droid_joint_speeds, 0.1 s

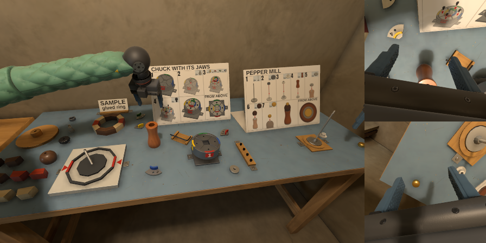R joints 72 71 -60 95 -95 103 43, 747 -590 978, -1 0 -100, 35 94 0, 76. L joints 94 61 -85 122 -99 88 -117, 707 278 1012, 30 1 -96, 4 -100 0, 87. Torso joints 579. Base. Head 12 36. Camera 147 16 1354, 79 17 -59, 21 -98 0

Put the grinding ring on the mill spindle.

[0.05, -0.38, -0.02, -0.54, -0.20, 0.04, 1.78, 0.34, -0.05, 0.43, -0.05, 0.01, -0.14, -0.29, -0.39, 0.25, -0.006, 0.000, 0.000, 0.00, 0.00, 0.00]
